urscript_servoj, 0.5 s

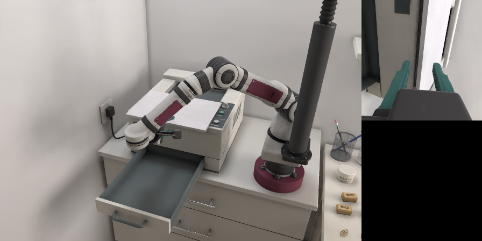R joints -43 54 73 -95 135 2, 365 119 207, 0 -93 -38, 0 -38 93, 36. Camera -5 981 779, 31 -80 -51, -93 -36 0
servoj([-0.7562, 0.9400, 1.2758, -1.6602, 2.3576, 0.0356])
rq_move(141)

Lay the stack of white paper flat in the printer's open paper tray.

servoj([-0.6705, 0.9663, 1.2536, -1.6627, 2.2634, 0.0518])
